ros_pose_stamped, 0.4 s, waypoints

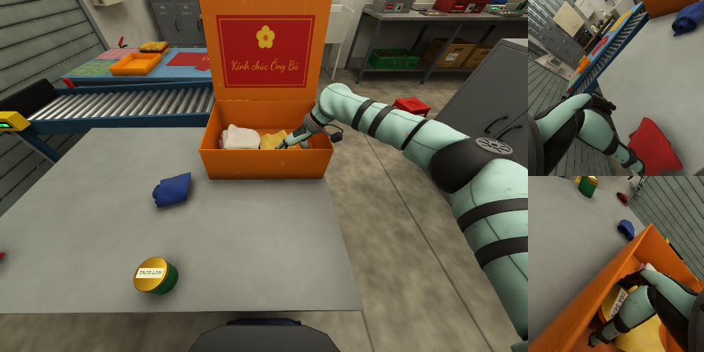R 635 -96 60, 0 -9 -100, 0 100 -9, 81, tips 13 -7 104, 18 86 105, 3 86 106. L 296 677 138, 0 0 -100, -100 -4 0, 81, tips 13 11 103, 18 -89 104, 3 -90 105. Base. Head 0 36. Camera 212 2 473, 64 0 -77, 0 -100 0
right_pose: {position: {x: 0.6350, y: -0.0957, z: 0.0597}, orientation: {x: -0.001, y: 0.999, z: -0.043, w: 0.000}}
right_gripper: {position: 0.0806}
right_thumb: {thumb_x: 0.0128, thumb_y: -0.0074, thumb_z: 0.1041}
right_index: {index_x: 0.0177, index_y: 0.0863, index_z: 0.1049}
right_middle: {middle_x: 0.0034, middle_y: 0.0865, middle_z: 0.1056}
left_pose: {position: {x: 0.2958, y: 0.6765, z: 0.1377}, orientation: {x: -0.721, y: 0.692, z: 0.000, w: 0.000}}
left_gripper: {position: 0.0806}
left_thumb: {thumb_x: 0.0128, thumb_y: 0.0106, thumb_z: 0.1032}
left_index: {index_x: 0.0178, index_y: -0.0890, index_z: 0.1041}
left_middle: {middle_x: 0.0032, middle_y: -0.0900, middle_z: 0.1053}
base: {forward: 0.0000, left: 0.0000, turn_left: 0.000}
head: {pan: 0.001, tilt: 0.621}

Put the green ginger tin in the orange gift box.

right_pose: {position: {x: 0.6196, y: -0.0826, z: 0.1771}, orientation: {x: 0.047, y: 0.998, z: -0.041, w: -0.001}}
right_thumb: {thumb_x: 0.0127, thumb_y: -0.0099, thumb_z: 0.1040}
right_index: {index_x: 0.0177, index_y: 0.0881, index_z: 0.1049}
right_middle: {middle_x: 0.0034, middle_y: 0.0884, middle_z: 0.1056}
left_pose: {position: {x: 0.2957, y: 0.6765, z: 0.1378}, orientation: {x: -0.722, y: 0.692, z: 0.001, w: 0.001}}
left_thumb: {thumb_x: 0.0129, thumb_y: 0.0103, thumb_z: 0.1034}
left_index: {index_x: 0.0177, index_y: -0.0893, index_z: 0.1049}
left_middle: {middle_x: 0.0033, middle_y: -0.0897, middle_z: 0.1052}
base: {forward: 0.0000, left: -0.0002, turn_left: 0.000}
